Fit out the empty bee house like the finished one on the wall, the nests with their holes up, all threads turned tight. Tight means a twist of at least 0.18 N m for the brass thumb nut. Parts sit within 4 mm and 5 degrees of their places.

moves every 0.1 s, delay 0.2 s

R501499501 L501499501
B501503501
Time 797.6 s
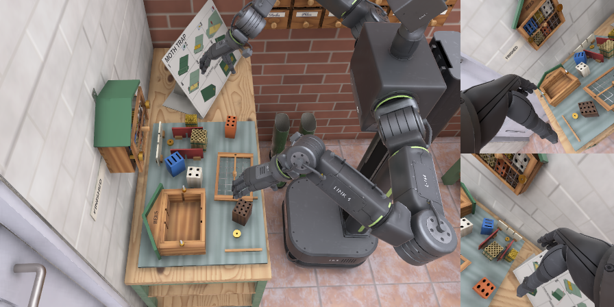C555 R491705472500600500400500503081t513490603i518589604m503590605r489590602l476588586e555651537 L517702362500600500600500497081t513510603i518411604m503410605r489410602l476412586e601676319

B505512502
B509523503
B513534505
B517544508
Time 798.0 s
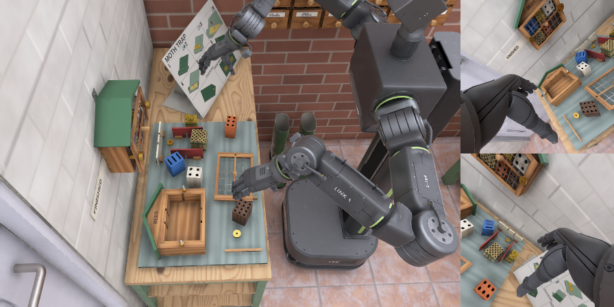C555 R490705469500600499400500502081t513490603i518589604m503590605r489590602l476588586e552651531 L516701359500600499600500498081t513510603i518411604m503410605r489410602l476412586e599676315

B520551509
B522555509
B522557509
B522557509
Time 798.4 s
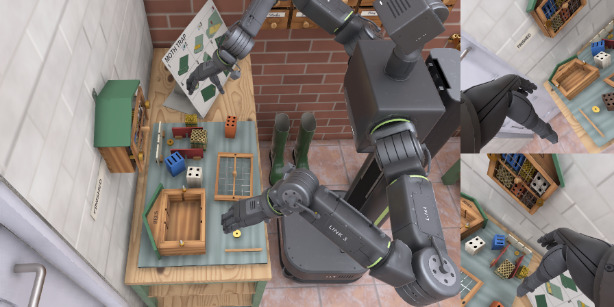C555 R480705442500600500400500500081t513490603i518589604m503590605r489590602l476588586e541651508 L509702333500600500600500500081t513510603i518411604m503410605r489410602l476412586e594676293

B521554509
B518548508
B515540507
B512530505
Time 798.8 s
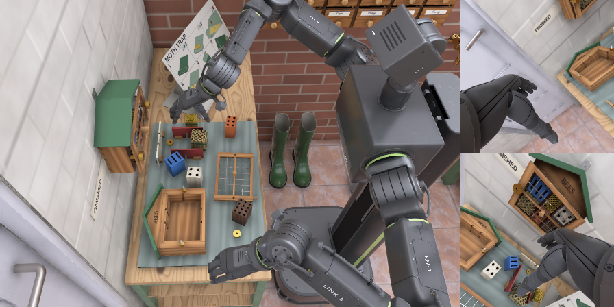C555 R470705414500600500400500497081t513490603i518589604m503590605r489590602l476588586e530651483 L502702306500600500600500503081t513510603i518411604m503410605r489410602l476412586e589676269

B508519503
hold
hold
hold
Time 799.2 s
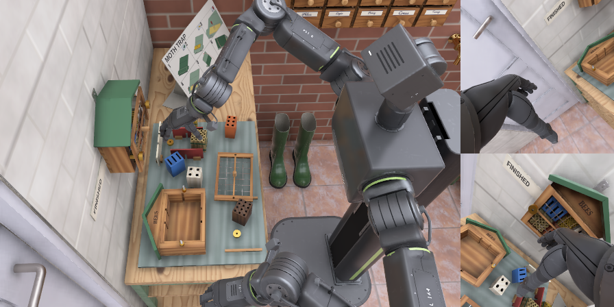C555 R467705404500600500400500496081t513490603i518589604m503590605r489590602l476588586e526651473 L500702296500600500600500504081t513510603i518411604m503410605r489410602l476412586e586676259

hold
hold
hold
R501500500
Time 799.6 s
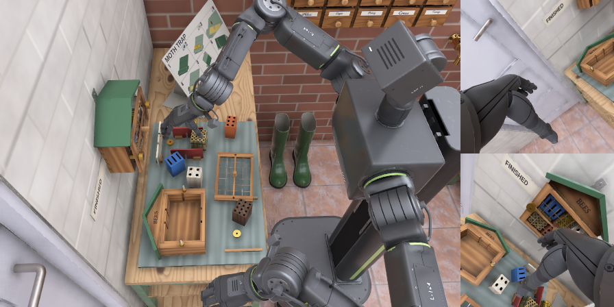C555 R467705405500600500400500496081t513490603i518589604m503590605r489590602l476588586e526651473 L500702297500600500600500504081t513510603i518411604m503410605r489410602l476412586e587676260

hold
hold
hold
R501499500e500502498 Le498500500
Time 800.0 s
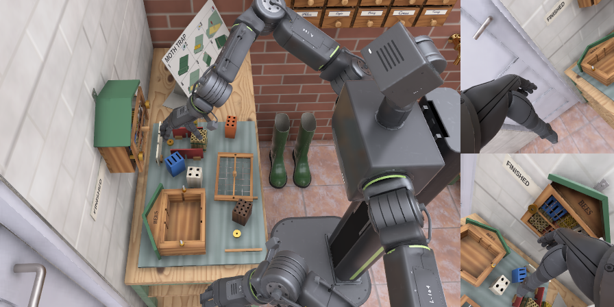C555 R467705405500600500400500496081t513490603i518589604m503590605r489590602l476588586e526651473 L500702297500600500600500504081t513510603i518411604m503410605r489410602l476412586e587676259

Re500504499 L501499500e498503501
Re501507499 Le497505501
R501498501e502510499 Le496507501
Re503512499 Le496509501
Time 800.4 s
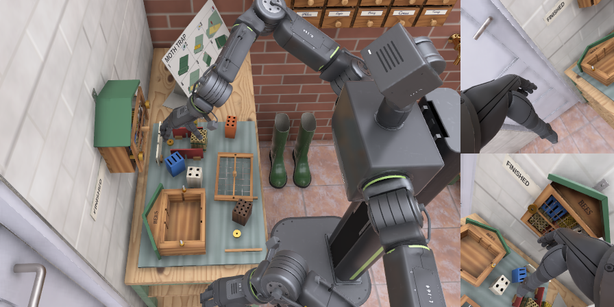C555 R467705404500600500400500496081t513490603i518589604m503590605r489590602l476588586e526652473 L500702297500600500600500504081t513510603i518411604m503410605r489410602l476412586e586677259

Re504514498 Le495511502
Re504515498 Le495512502
Re504516498 L501498501e494512503
Re504517498 Le494512503
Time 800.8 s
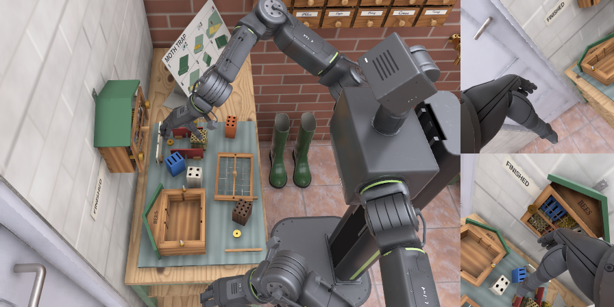C555 R467705405500600500400500496081t513490603i518589604m503590605r489590602l476588586e527655473 L500702297500600500600500504081t513510603i518411604m503410605r489410602l476412586e586680260

Re504518497 Le495512503
Re504519497 Le495511504
Re504518496 Le497508504
Re503517496 L501499501e498505505
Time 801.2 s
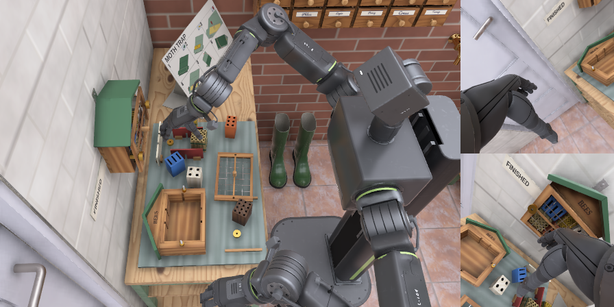C555 R467705405500600500400500496081t513490603i518589604m503590605r489590602l476588586e529661472 L500702297500600500600500504081t513510603i518411604m503410605r489410602l476412586e584684261

R501500501e503515496 Le500504505
Re502513496 L501500501e500503504
Re502511497 Le500502504
hold
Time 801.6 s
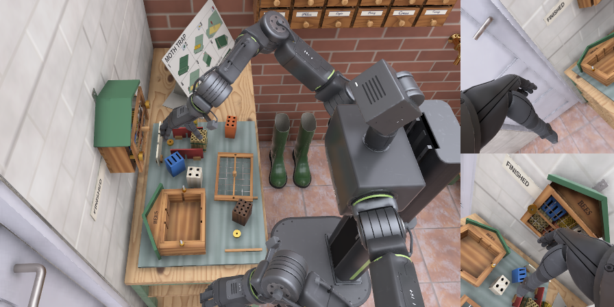C555 R467705404500600500400500496081t513490603i518589604m503590605r489590602l476588586e530666471 L500702297500600500600500504081t513510603i518411604m503410605r489410602l476412586e584687262

R501500502
hold
hold
hold
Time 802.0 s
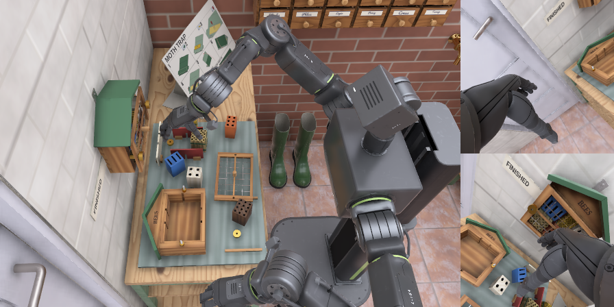C555 R467705405500600500400500496081t513490603i518589604m503590605r489590602l476588586e531669470 L500702297500600500600500504081t513510603i518411604m503410605r489410602l476412586e584687263

Lr500502500
Li501500500m501500500r500521501l501508504
Li502500500r501546487l503534504
Lm502500500r502549465l506552486
Lr502531455l505542464
Lr501510469l502519464
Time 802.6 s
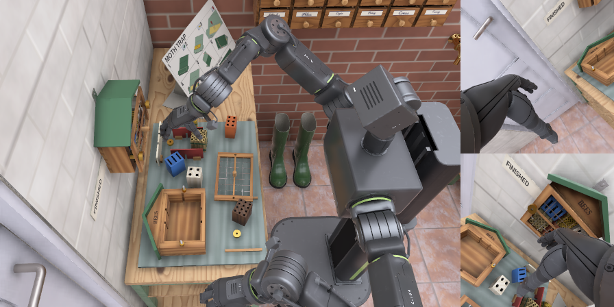C555 R467705405500600500400500496081t513490603i518589604m503590605r489590602l476588586e531669470 L500702297500600500600500504081t513510603i519411604m505410605r490456588l479449589e584687263

Ll500502478
Lr500500496l500500494
Ll501500498
Rr500498500 Ll501500498
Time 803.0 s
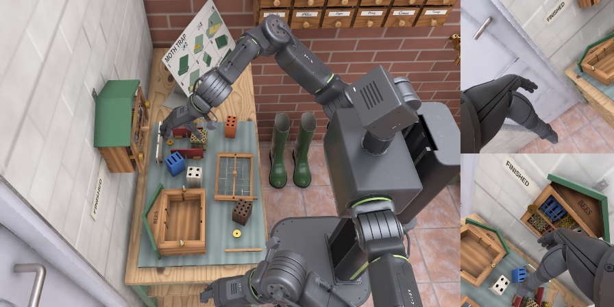C555 R467705405500600500400500496081t513490603i518589604m503590605r489590602l476588586e531669470 L500702297500600500600500504081t513511603i520411604m506410605r491466556l482468552e584687263

Ri501500500m501500500r500479500l501492504
Ri502500500r501454487l503466504 Ll500500499
Rm502500500r502451465l506448486
Rr502469455l505457463
Rr501491470l502481464
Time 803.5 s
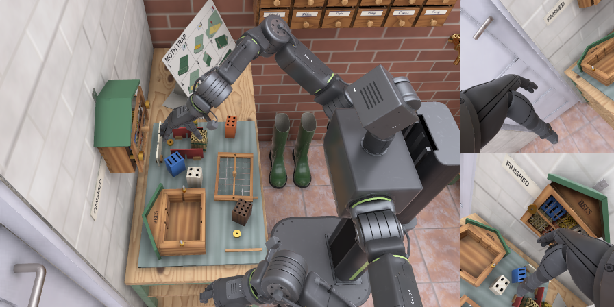C555 R467705405500600500400500496081t513490603i519589604m504590605r490565601l478574591e531669470 L500702297500600500600500504081t513511603i520411604m506410605r492466556l482467550e584687263

Rr500499487l500498479
Rr500500496l500501493
R500502503t500503501i500497501m500497500l501501497
R495511510t500505501i500495501l501500498e503501503
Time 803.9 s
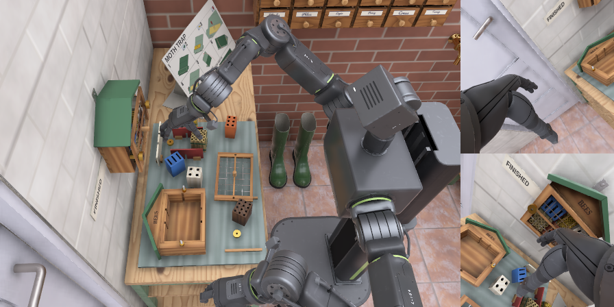C555 R467705405500600500400500496081t513489603i520589604m505590605r491534557l482532552e531669470 L500702297500600500600500504081t513511603i520411604m506410605r492466556l482467550e584687263

R489521518t500514503i500491502m500493501r500500498l500500498e504501507
R483532528t500503500i500496500m500496500r500499500l500500499e502508512
R478540535t500504500i500496500m500496500r500500501e499516517
R475546539m500496499r500500501
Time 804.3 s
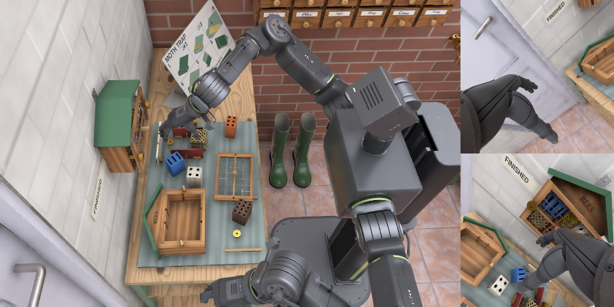C555 R465709408500600500400500496072t513498605i520582606m505584606r492534555l482533550e532669473 L500702296500600500600500504081t513511603i520411604m506410605r492466556l482467550e584688263

R474548541t500506500i500496500m500493500
R474549541t500503500i500496500m500495500
R474549541t500505500i500494500m500493500
R474549541t500509500i500490500m500490500e494528512
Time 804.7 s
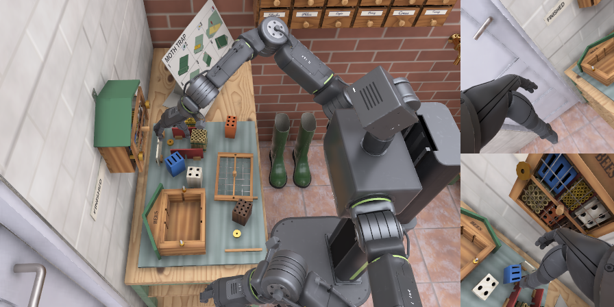C555 R456724420501600500400501496064t513502605i520578606m505578605r492534556l482533550e530678479 L500702297500600500600500504081t513511603i520411604m506410605r492466556l482467550e584688263

R474548541t500508500i500497500m500496500r500500499e494526509
R474548541t501521497i500491499m500490498r500500498l500500498
R474548540500501501500t500500499i500497500m500496500r500500501l500500501
R474548540t499501500i500493500m500492501r500500501l500500501
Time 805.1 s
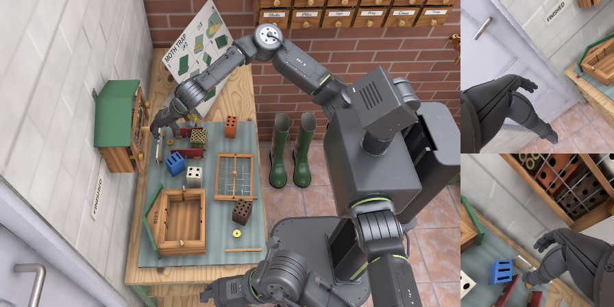C555 R448738432501600500400501496048t513509605i520570606m505570605r492534555l482533550e529685482 L500702297500600500600500504081t513511603i520411604m506410605r492466556l482467550e584688263

R475546539t499501501i500493500m500490501
R479539534t500509500i500492500m500495500
R484530526t500504500m500494500
R491518516t500504500i500495500m500497500
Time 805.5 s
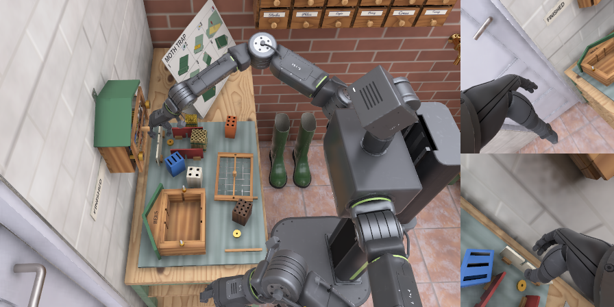C555 R439754445501600500400501497034t512515605i520562606m505561606r492534556l482533550e527694484 L500702297500600500600500504081t513511603i520411604m506410605r492466556l482467550e584688263

Rt500505499i500497499m500497499
Rt501516496i499492498m500492497r500500498l501500498
Rt500502500i500499500m500498500r500501500l501500500
Rt501507498i500496499m500496499r500500499l500500499
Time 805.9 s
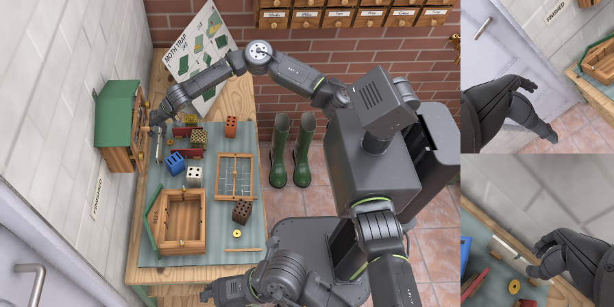C555 R435762452500600500400500497021t513522604i520556605m505555605r492534556l482533550e525700483 L500702297500600500600500504081t513511603i520411604m506410605r492466556l482467550e584688263

Rt499493502i501503501m500504501r500500501l500500501
hold
hold
R502498500
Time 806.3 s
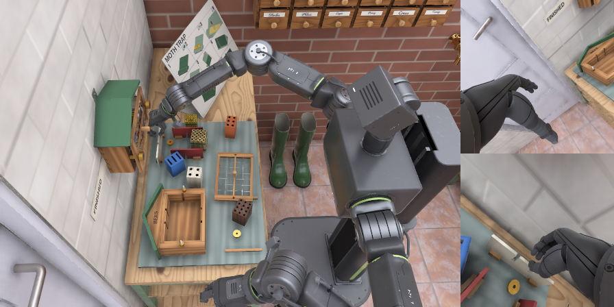C555 R435762452500600500400500497013t513527604i520553605m505553604r492534555l482533550e525700483 L500702297500600500600500504081t513511603i520411604m506410605r492466556l482467550e584688263

hold
hold
hold
R501501500
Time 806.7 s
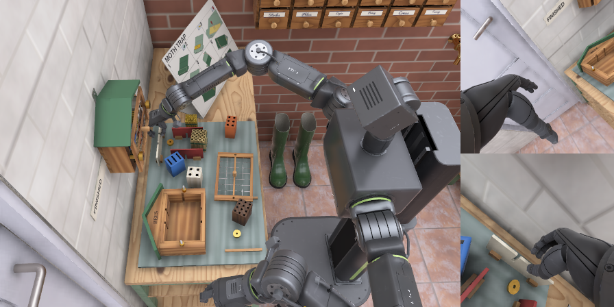C555 R435762452500600500400500497019t512523605i520555605m505555605r492534556l482533550e525700483 L500702297500600500600500504081t513511603i520411604m506410605r492466556l482467550e584688263

R500509500e497501495
R499517500t500504500i500497500m500498500
R500523500t500506500i500495500m500496500
R500523499i500495500m500496500
R501517500t500505500i500495500m500496500
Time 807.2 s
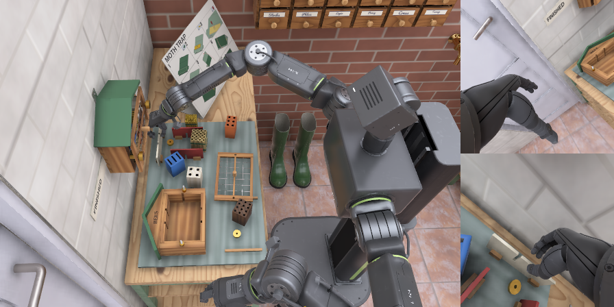C555 R435765452500600500400500497016t512525605i520553605m505554605r492534556l482533550e524701482 L500702297500600500600500504081t513511603i520411604m506410605r492466556l482467550e584688263

R501509500500500500500t500505500i500495500m500496500
Rt500505500i500495500m500496500
Ri500494500m500495500
Rt500500499i500499499m500495500
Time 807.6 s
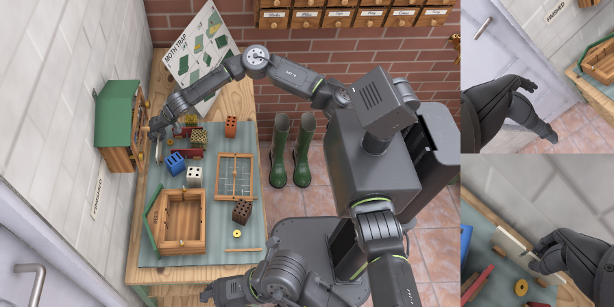C555 R434770451500600500400500497006t512531605i520548606m505549605r492534556l482533550e524703481 L500702297500600500600500504081t513511603i520411604m506410605r492466556l482467550e584688263

Rt501506498i499496498m500499499
Rt502513496i498495498m500499498r500500498l500500499
R501500501t502517494i498493497m499497497l500500498
R502492501t502516494i498492497m499495497r500500497l501500498
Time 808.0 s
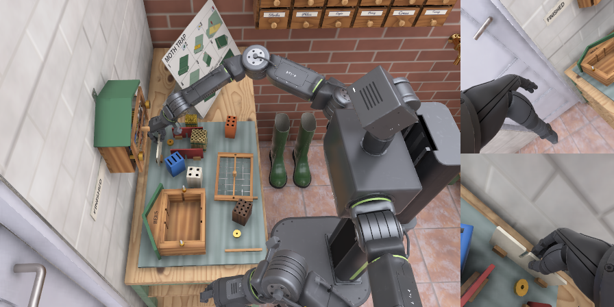C555 R434771451500600500400500497003t512531605i520546606m506546605r492534556l482533550e524703481 L500702297500600500600500504081t513511603i520411604m506410605r492466556l482467550e584688263

R502479501l501500498
R501461500t502514495i498491497r500500498l501500498
R501446500m500494498r500500498l500500498
R502439499e505475501
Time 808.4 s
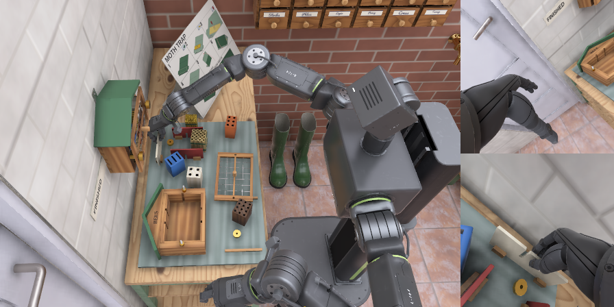C555 R435769451500600500400500497001t512533604i520547606m505547605r492534553l483533548e524702482 L500702297500600500600500504081t513511603i520411604m506410605r492466556l482467550e584688263

R503438499r500500498l500500498e504474499
R506448494e506476499
R512465486r500500498l500501498
R521481474
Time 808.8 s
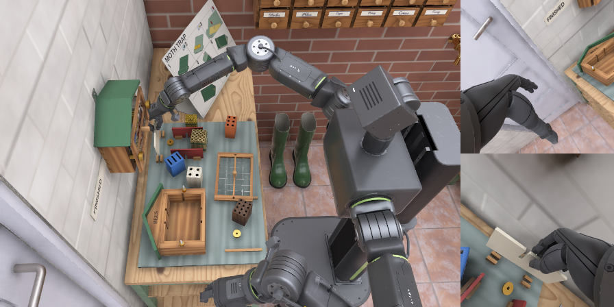C555 R435751451500600500400500497001t512533605i520546606m505547605r492533551l482533546e526695483 L500702297500600500600500504081t513511603i520411604m506410605r492466556l482467550e584688263

R531492462
R536497452m499493497r500501499l500501499
R536499445e498485489
R532499440e493485480
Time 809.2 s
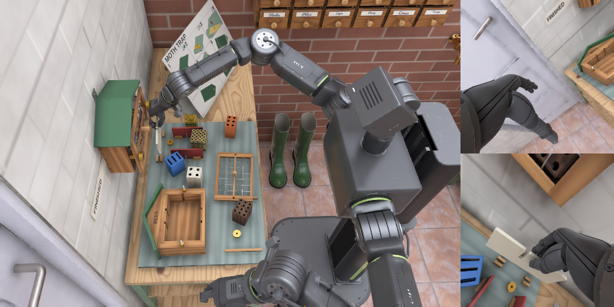C555 R442742442500600500400500497001t512533605i520546606m505547605r492533549l482534544e529688484 L500702297500600500600500504081t513511603i520411604m506410605r492466556l482467550e584688263

R528499437e488486472
R523500435r499501499e485489466
R520500434e484491461
R517500433e483494456
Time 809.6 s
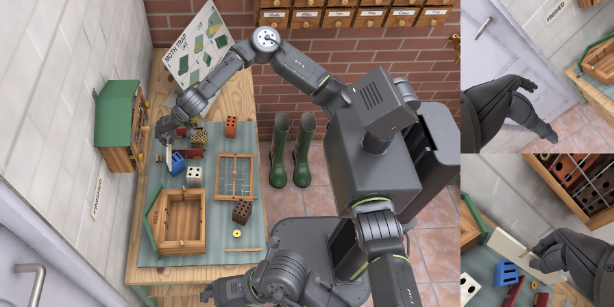C555 R452741422500600500400500497001t512533605i520546606m505547605r492534548l482535543e526683476 L500702297500600500600500504081t513511603i520411604m506410605r492466556l482467550e584688263

R515499433e484496452
R513499433e485497449
R512499433e487499446
R512500435e490501446
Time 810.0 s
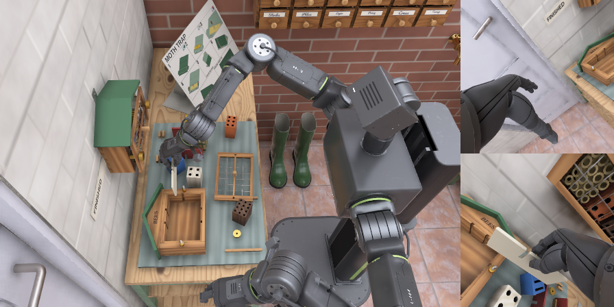C555 R457741400500600500400500497001t512533605i520546606m505547605r491535547l482535543e520681461 L500702297500600500600500504081t513511603i520411604m506410605r492466556l482467550e584688263

R511500439e493503449
R509505452
R507514468
R504523484
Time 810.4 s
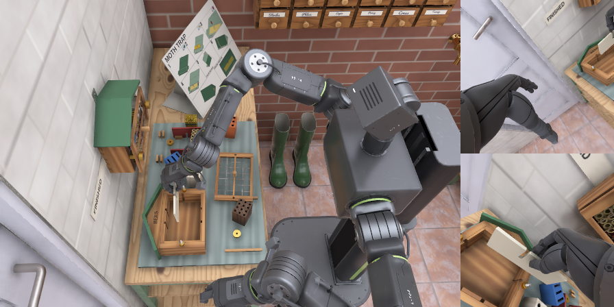C555 R460742378500600501400500497001t512533605i520546606m505547605r491535547l482535543e517681444 L500702296500600500600500504081t513511603i520411604m506410605r492466556l482467550e584688263

R502530495
R501526499
R501517501
hold
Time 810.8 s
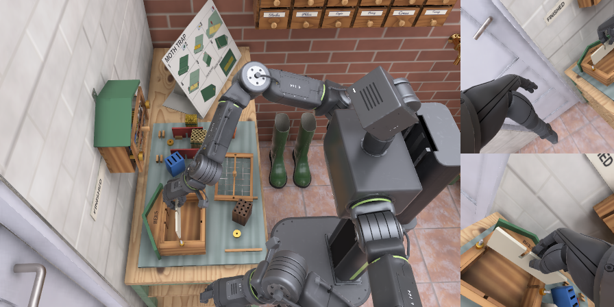C555 R461748372500600500400500497001t512533605i520546606m505547605r491535547l482535543e516685440 L500702297500600500600500504081t513511603i520411604m506410605r492466556l482467550e584687263

hold
hold
hold
hold
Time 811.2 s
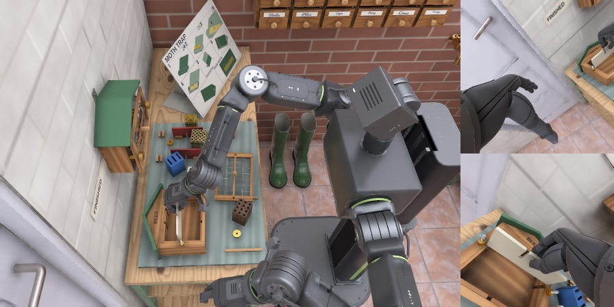C555 R461752372500600500400500497001t512533605i520546606m505547605r491535547l482535543e515687440 L500702297500600500600500504081t513511603i520411604m506410605r492466556l482467550e584688263

hold
hold
R501499502
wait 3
R503499501500501502500
R505499501499503504500
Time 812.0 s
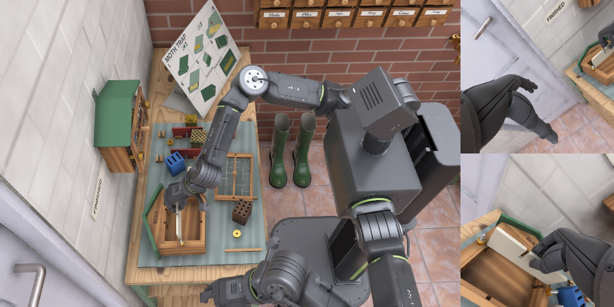C555 R461752372500600500400500497001t512533605i520546606m505547605r491535547l482535543e515687440 L500702297500600500600500504081t513511603i520411604m506410605r492466556l482467550e584688263

R507498501499504506500
R506498501499505506500e502494495
R505500501
R503502500500502502500
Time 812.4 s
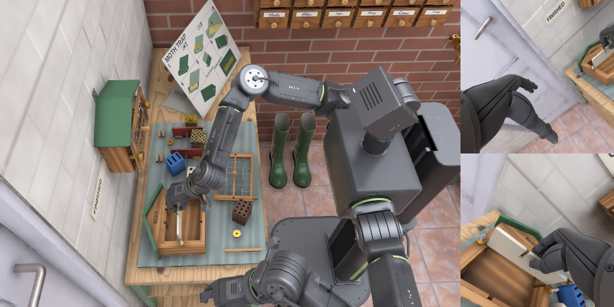C555 R462752372495600500400495501001t512533605i520546606m505547605r491535547l482535543e516686440 L500702297500600500600500504081t513511603i520411604m506410605r492466556l482467550e584688263

R502507501
R501509501
R501508501t502514495m500493496r500501500
hold
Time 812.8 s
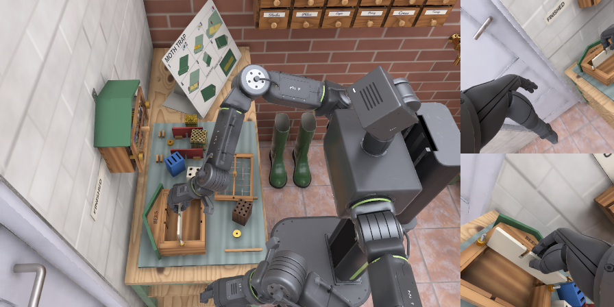C555 R462754372493600500400493502001t512533605i520546606m505547605r491535547l482535543e516685439 L500702297500600500600500504081t513511603i520411604m506410605r492466556l482467550e584688263

hold
hold
hold
R501508501e497510500
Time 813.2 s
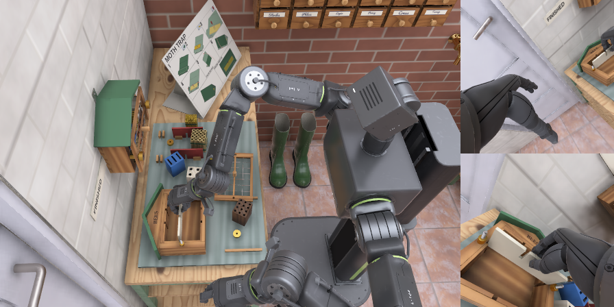C555 R462755372493600500400493502001t512532605i520546606m505547605r491536547l482535543e516687439 L500702297500600500600500504081t513511603i520411604m506410605r492466556l482467550e584688263

R501517501499500500500e494520502
R501525501
R501528501
R501525501499500500500
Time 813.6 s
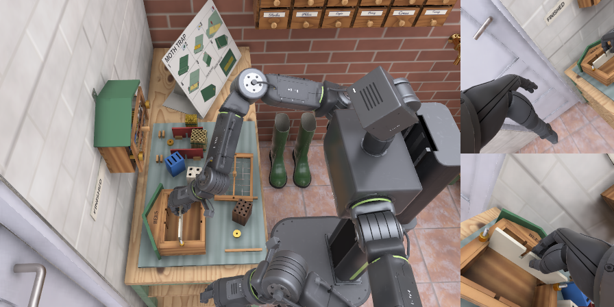C555 R462759372493600499400493502001t512532605i520546606m505547605r491536547l482535543e515689439 L500702297500600500600500504081t513511603i520411604m506410605r492466556l482467550e584688263

R501520501t501511496i498493497m500495497
R501513501t500504499i499498499m500498499
Rt500499500i500501500m500501500
Rt500499500i500501500m500501500
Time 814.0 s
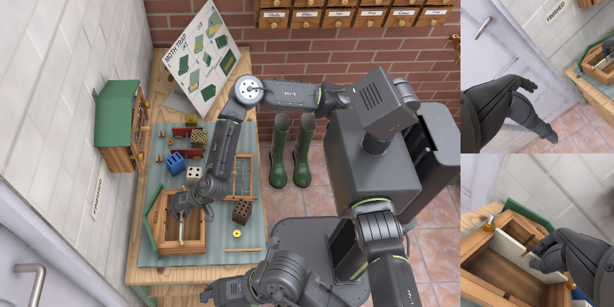C555 R462767372494600499400494502002t512532605i520546606m505547605r491536547l482535543e513695439 L500702297500600500600500504081t513511603i520411604m506410605r492466556l482467550e584688263

R501500501t500498500i500502500m500502500
Rt500498500i500502500m500502500
Rt501496500i500506500m500505500r500499501l500500501
Rm500503500r500499504l501498502
